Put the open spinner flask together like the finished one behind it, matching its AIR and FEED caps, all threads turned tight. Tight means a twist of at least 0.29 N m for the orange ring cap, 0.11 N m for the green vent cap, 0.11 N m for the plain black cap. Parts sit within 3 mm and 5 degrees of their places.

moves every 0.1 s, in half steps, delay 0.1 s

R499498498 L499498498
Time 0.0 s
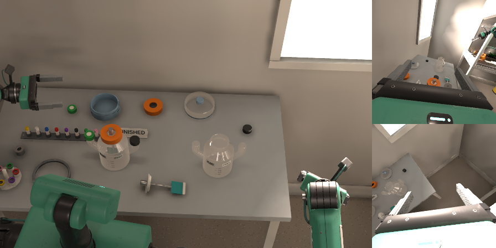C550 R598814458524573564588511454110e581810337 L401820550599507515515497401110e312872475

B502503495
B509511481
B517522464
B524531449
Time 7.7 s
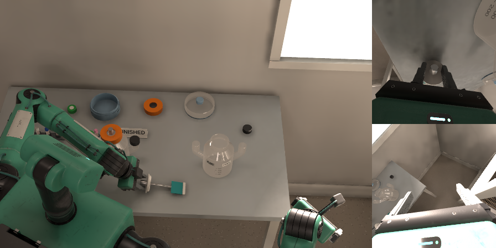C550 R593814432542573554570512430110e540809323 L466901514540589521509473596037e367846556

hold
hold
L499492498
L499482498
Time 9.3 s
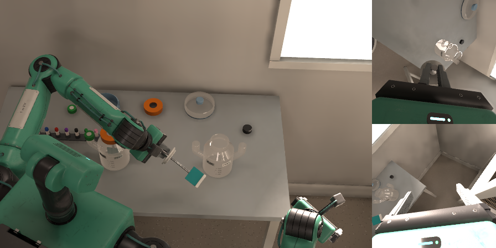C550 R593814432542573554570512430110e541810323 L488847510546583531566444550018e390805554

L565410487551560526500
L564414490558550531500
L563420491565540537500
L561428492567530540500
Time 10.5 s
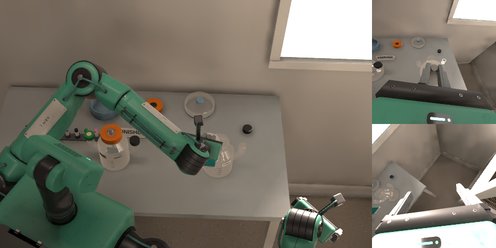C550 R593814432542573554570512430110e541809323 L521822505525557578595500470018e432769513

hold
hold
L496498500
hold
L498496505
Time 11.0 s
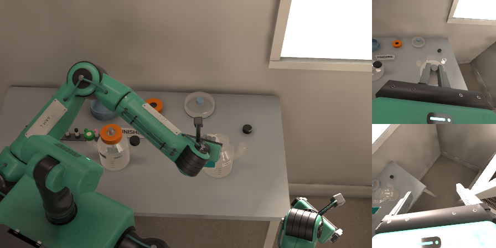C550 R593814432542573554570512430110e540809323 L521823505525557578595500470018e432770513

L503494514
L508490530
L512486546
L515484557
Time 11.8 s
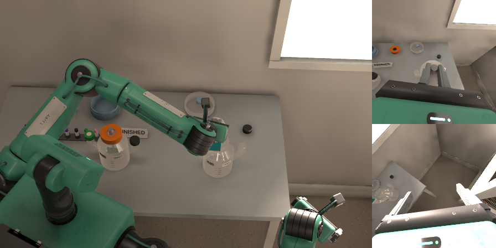C550 R593814432542573554570512430110e540809323 L526820519524558578595500470018e430773518

L518494563
L517506561
L516518555
L511536539
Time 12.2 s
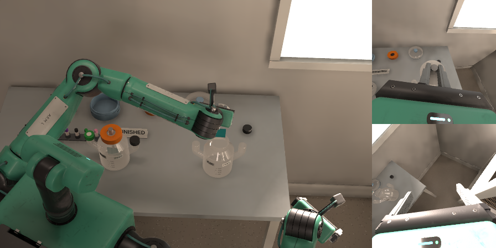C550 R593814432542573554570512430110e540809323 L531819535524558578596500471018e430776521

L504552521
L499560507e513528507
L498560501e513524503
L497560499
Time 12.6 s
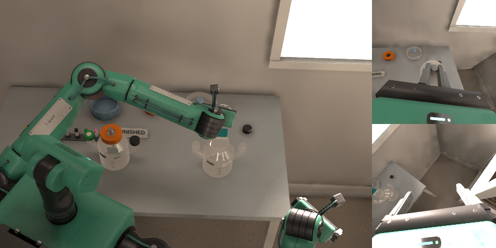C550 R593814432542573554570512430110e540809323 L533830541524557578596500471018e431781524

L496560497
L496562497
L496560497
L496560497
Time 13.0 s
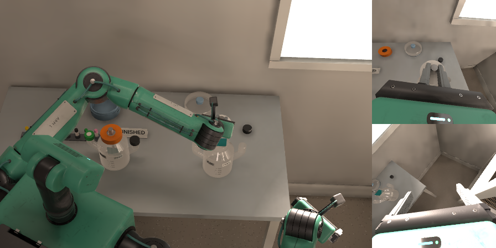C550 R593814432542573554570512430110e540809323 L533843541524557578596500471018e433788525

L496560497e514532502
L496558500e515528499
L496552500
L496538497498500501500
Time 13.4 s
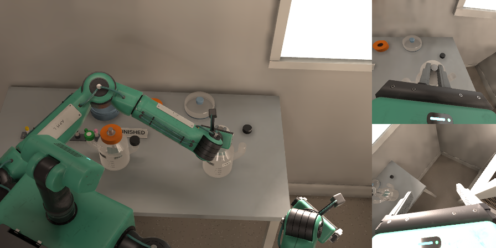C550 R593814432542573554570512430110e540809323 L533857541524557578596500471018e436794526

L498524496
L497510499
hold
hold
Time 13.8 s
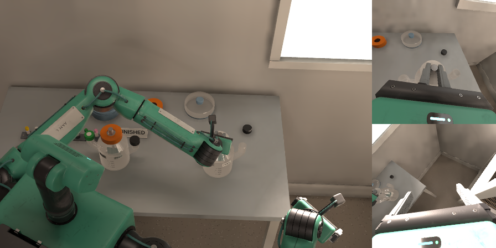C550 R593814432542573554570512430110e540809322 L533863541524558578596500471018e437798526

hold
L499498498
L499502498
L499506498
L497508499
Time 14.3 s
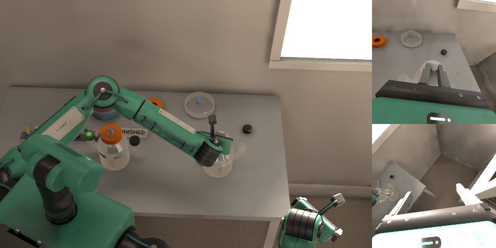C550 R593814432542573554570512430110e540809322 L533864541524558578596500471018e437798526

L497508499
L497506499
L497502499
hold
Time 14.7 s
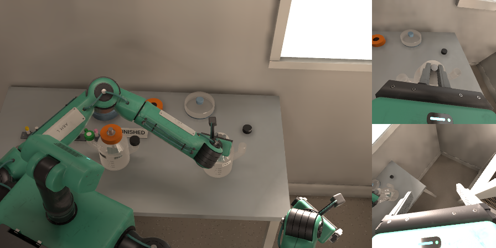C550 R593814432542573554570512430110e540809323 L533866541524558578596500471018e438799526

hold
L497500499499500498518
hold
hold
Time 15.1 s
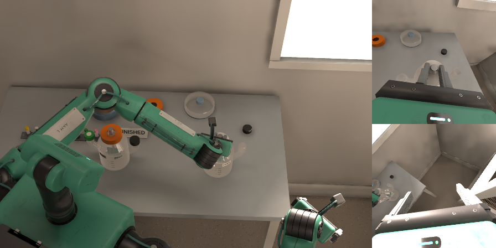C550 R593814432542573554570512430110e540809323 L533866541524557578596500471024e438799526

L497498499
R494500501 L495494494
R487504504 L493488486
R471514519497498499500 L488476472
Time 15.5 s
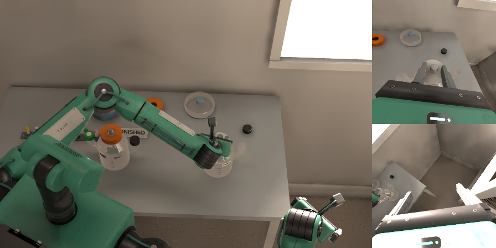C550 R593814432542573554570512430110e540809323 L533866540524558578596500471036e438799526

R454530537493496499500 L481466458
R440548555484492499460 L469460460493498495500
R437560570474486497460e572502563 L455462478483498488500e456470529
R442566581465482493460e599520596 L445472507471496479540e428484556
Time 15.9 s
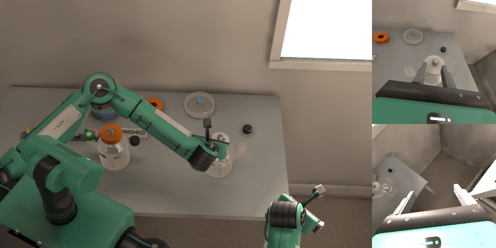C550 R583822441540577549573505432087e544808326 L529859532525560576596496471036e436795526

R453566584460480487470e615546626 L443488533457492468540e401506579
R463566588462476483500 L444502548445482458540
R473568594470472481500 L445506556435472450536
R479568598478468482500 L447508560433460446500
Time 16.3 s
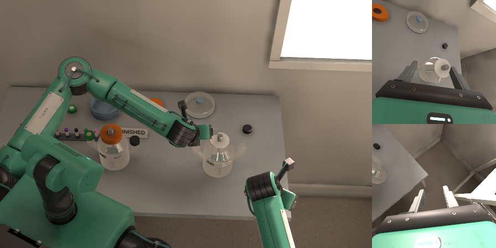C550 R574837460542584533583480447046e567817351 L517857540537574556592464487092e416795541

R486566601486462485500 L448510566436450449500
R491564603492458488500 L450512570443442453500
R496562605496458491500e513554576 L449514577451432455500e418560528
R500558603503454496500 L447516582455426460500
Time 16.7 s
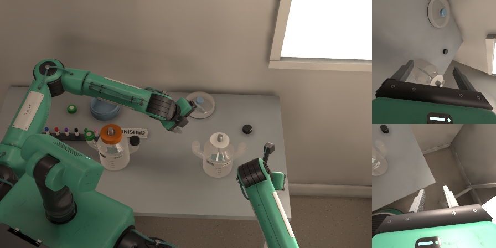C550 R572852482541584537591467475046e576836376 L507860554549579538566438542099e391811555

R498550595512450505500 L447518582460422464500
R496542581519448515500 L447520582461420466500
R493530566523448524500 L448522584462420465500
R489522555527450527500e496506491 L448526584463420467500e465542502
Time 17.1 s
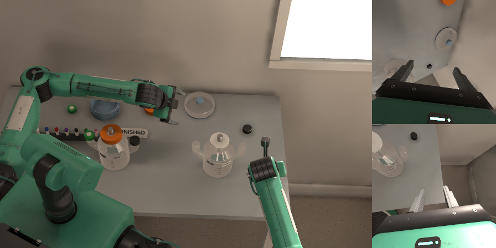C550 R571863502518581555596473507046e577843383 L495864573547578543511447584099e378822558

R488518548528454529500e496518491 L447528582461418470500e477536498
R489514546530456530500 L448530580457416477500e493534499
R488512544531456531500 L448538575453418487500e508526498
R486512543531458531500 L451540567449422496500
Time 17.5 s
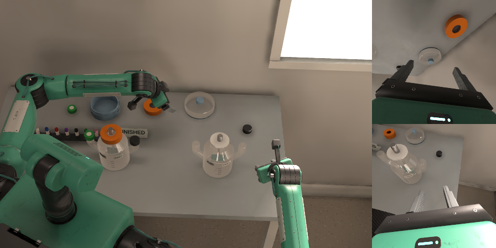C550 R569867511485571569594488533046e576847382 L486870588537581545456473586099e372830558

R483512542530460532500 L454540559448426504500
R477516547528460529500 L456544551447434511500
R469520558527464527500 L459548547451442518500
R464522558521472521500 L462556541456452520500
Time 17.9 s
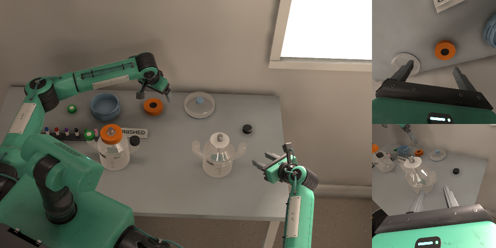C550 R565871523445545571579499562046e573860392 L475881603513597520413501550099e379834557

R467518546513484512500 L469568531468464516500
R474510529 L475566521480478510500
L486552512491490504500
L495536503
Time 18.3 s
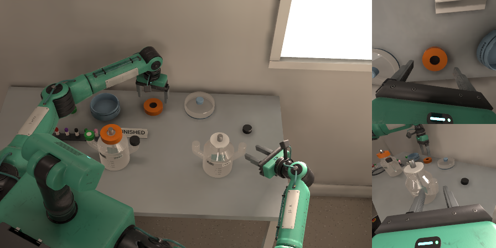C550 R559874532435534568572500569046e569870405 L470895609500600500404500528099e392838555

R499498498 L499522498
L497510499
L496504500
hold
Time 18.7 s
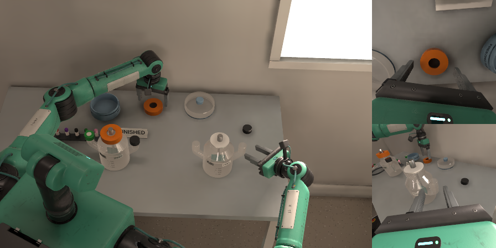C550 R559874532435534568572500569046e569871406 L470899609500600500404500527099e394841554

hold
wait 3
R495496498
R495494498
R496496497
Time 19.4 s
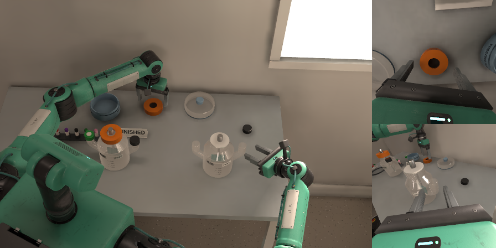C550 R559874532435534568572500569046e569870406 L469899609500600500404500528099e394841554

hold
hold
R493500504 L498502496500500500492
R487504511 L497508495e511500499
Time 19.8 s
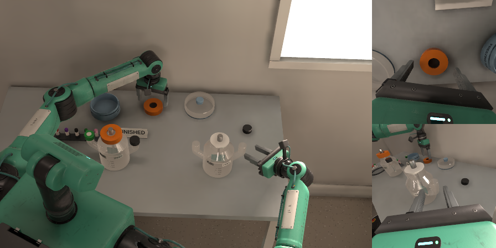C550 R559874531435534568572500569046e569870405 L469899609500600500404500528099e394841554

R478508522 L497516495e511500499
R470512530502500499500 L496522497e509510496
R466514530 L497526499e513516494
R470514526 L497526499
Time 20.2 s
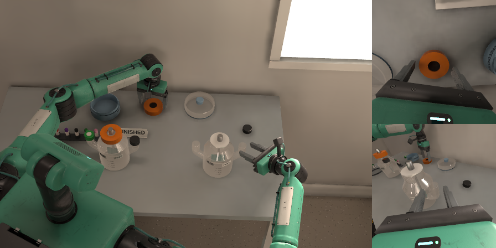C550 R555876536435534568572500569046e568872409 L469903609500600500404500528091e394842554

R479508520 L499518498
R486504512500500500460 L498512496500500500460
R491500504500500500460 L498504496500500500460
R496498500500500500460 L496500497500500500460
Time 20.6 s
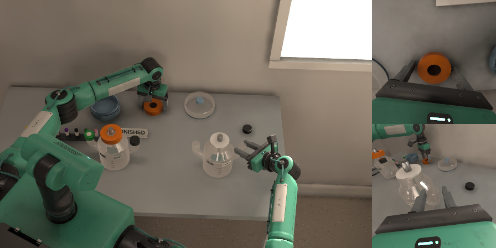C550 R551879540435534568572500569029e566874413 L470908609500600500404500527081e394844553

L497498499500500500460
L497496499500500500490
L497486499500500500490
L498472496502500499490
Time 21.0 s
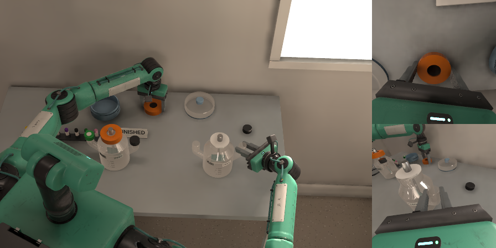C550 R551879541435534568572500569027e566874413 L470907609500600500404500527075e395844553

L500446496504498498500
L507422492506494495500
L521408483517486485500e462464514
L532408470530478474500
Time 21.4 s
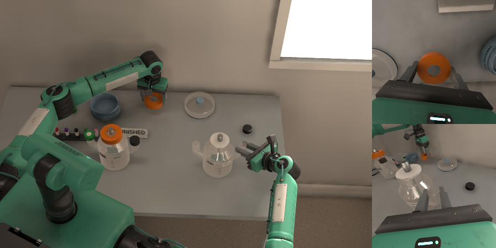C550 R551879541435534568572500569027e566874413 L471895608503600504403502524075e392840554

L538416465534470465500
L546426462534466456500
L550432457530464449500
L552434452522462446500
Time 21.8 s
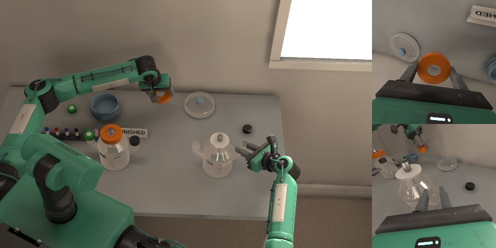C550 R551879540435534568572500569027e566874413 L481878601525591532403524505075e378836557

L560432441509460446500
L566430431495458449500e525510496
L571430422480456456500
L570434416468458462500
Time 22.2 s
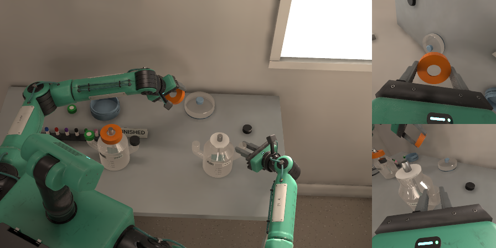C550 R551879541435534568572500569027e566874413 L494863588544577546421558479075e377839557

L571442413462458468500
L571448413458456474500e593496480
L565458416453456490500e607480473
L557466418447460506500e614468465
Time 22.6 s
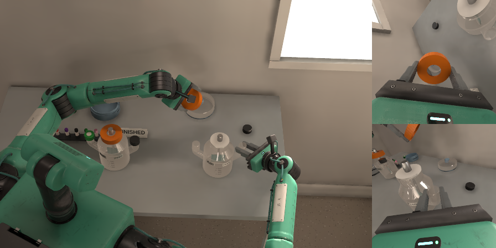C550 R551879541435534568572500569027e566874413 L510852569547580538448560439075e393839554

L550474421448462521500
L545480424453462530500
L545490424458464537500
L543500425465468538500
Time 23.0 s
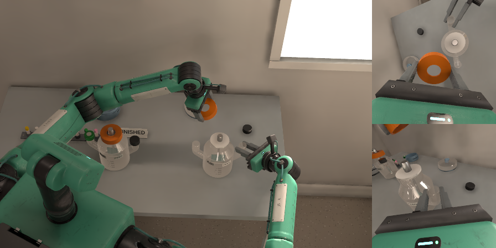C550 R551879541435534568572500569027e566874413 L522847553523596515463523410075e419831545

L537520435475476530500
L528540448487482522500e567484442
L515546472493490513500e536492469
L505536488e513500489
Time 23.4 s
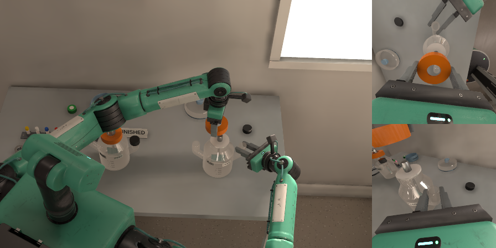C550 R551879541435534568572500569027e566874413 L530853540500600501477501403075e439825530

L497520499
hold
L496498497500500500500
L496498497
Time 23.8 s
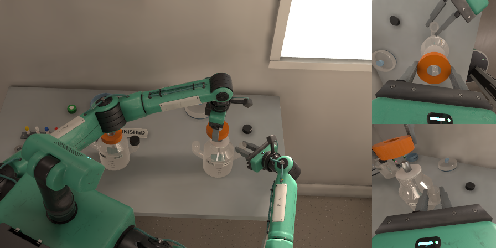C550 R551879541435534568572500569027e566874413 L530857539500600500477500403075e439825529

hold
L499502498
L504508498
L507520496
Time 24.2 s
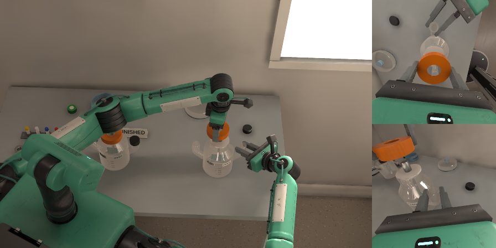C550 R551879541435534568572500569027e566874413 L531858539500600500477500403075e440825529

L509530496
L507532496
L503528496
L497526499
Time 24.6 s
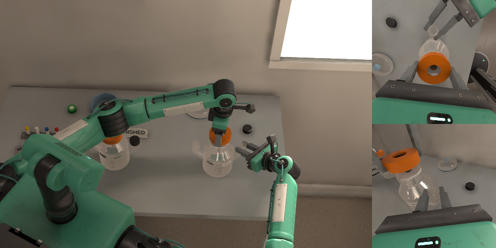C550 R551879541435534568572500569027e566874413 L533864539500600500477500403075e442828527

L496524500
L497520499
L496518497
L496514497
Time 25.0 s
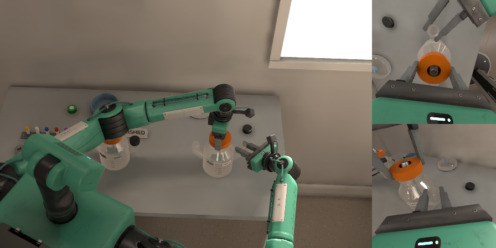C550 R551879541435534568572500569027e566874413 L533870539500600500477500403075e441831527

L497508499500508500500
L497502499500544500500
L496500497500586500500
L496500497500606500500e502488499
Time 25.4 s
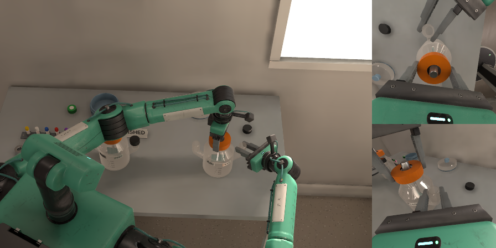C550 R551879541435534568572500569027e566874413 L533871539500600500465500406075e441832527

L496500497500610500500
L496500497502610499500
L496500497502610499500
L496500497500612500500
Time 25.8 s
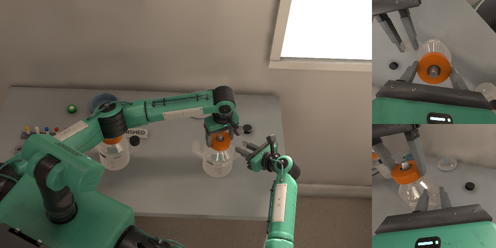C550 R551879541435534568572500569027e566874413 L533871539500600500409500459075e441831528

L496500497500610500500e504488498
L496500497500610500500
L496500497500610500500
L495500498500610500500
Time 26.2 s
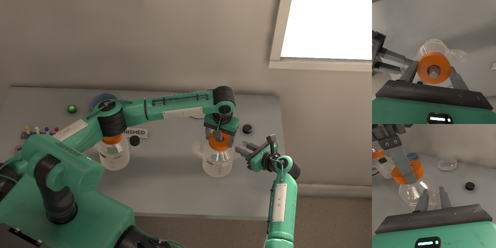C550 R551879541435534568572500569027e566874413 L533871539500600500408500539075e440829528

L495500498500610500500
L496500500500610500500e501494497
L496500500500610500500
L496500500500610500500
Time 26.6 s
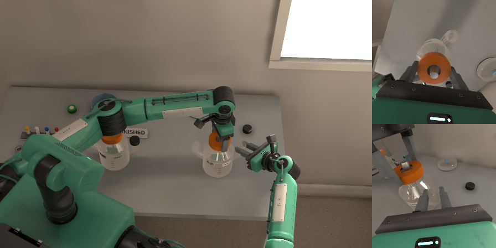C550 R551879541435534568572500569027e566874413 L533872539500600500475500597075e440828528

L496498500500608500500
L497498499500610500500e506492495
L497498499500610500500
L497498499500610500500
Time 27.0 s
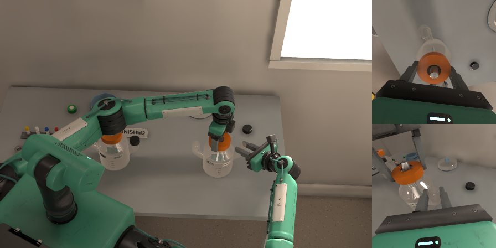C550 R551879541435534568572500569027e566874413 L533872539500600500553500585075e440827529

L497498499500608500500
L497498499500608500500e506494495
L497498499500610500500
L497498499500610500500
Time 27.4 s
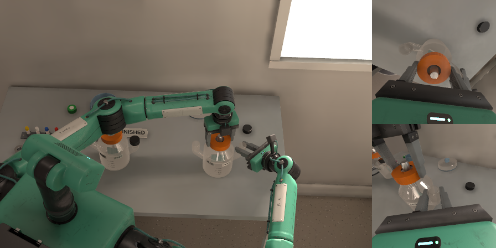C550 R551879541435534568572500569027e566874413 L533872539500600500598500520075e440827529

L497498499500610500500
L497498499500608500500e506492495
L497498499500610500500
L497498499500610500500
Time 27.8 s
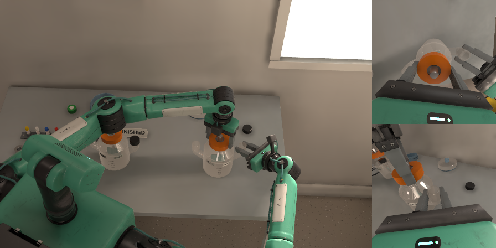C550 R551879541435534568572500569027e566874413 L533872539500600500582500443075e440826529

L497498499500602500500
L496498497500564500500
L496498497500524500500
hold
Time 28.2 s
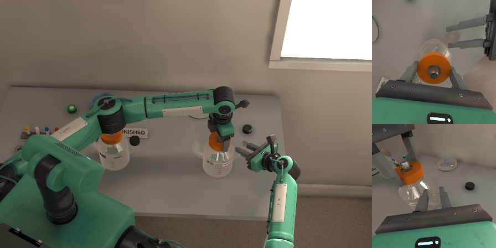C550 R551879541435534568572500569027e566874413 L533872539500600500537500407075e440826529

hold
L497496499500500500512
hold
hold
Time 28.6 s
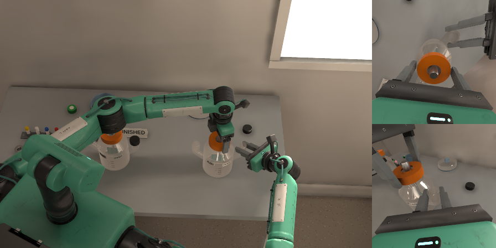C550 R551879541435534568572500569027e566874413 L533872539500600500535500406087e440826529

hold
L495498498500492500500
L495498498500456500500e503498496
L497498499500418500500
L497498499502398499500
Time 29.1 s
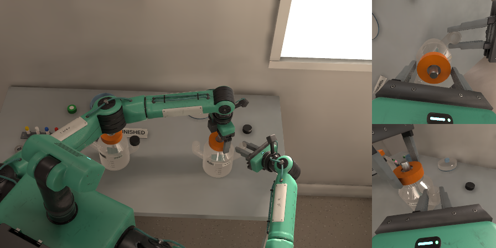C550 R551879541435534568572500569027e566874413 L533872539500600499548500412087e440825529

L496500497500396500500
L496498500500396500500e506498495
L496498500500396500500
L495496498500394500500
